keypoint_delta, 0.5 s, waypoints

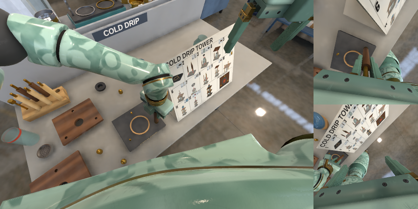R 234 195 263, 0 100 0, 100 0 7, 110. L -2 451 195, 0 100 -1, 73 0 -68, 21. Base. Camera 1295, 0 89 46, 100 0 0

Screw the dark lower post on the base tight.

R500500500 L499499501519500513482500487 B500500500
